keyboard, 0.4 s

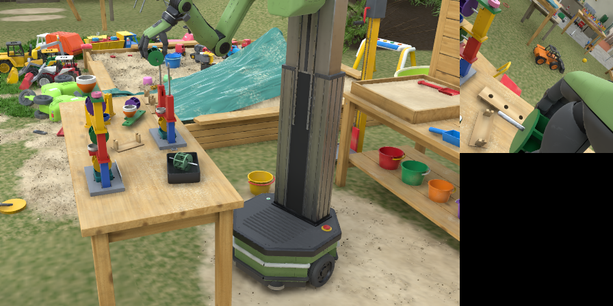R -279 436 1818, -5 100 4, -93 -3 -37, 40, tips 16 18 124, 21 72 125, 4 74 125, -13 79 122. Base. Camera 776, 1 42 91, 100 -1 0

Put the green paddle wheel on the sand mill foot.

> d26 f9 s4 i2 l7 x15 ring -1 1 1
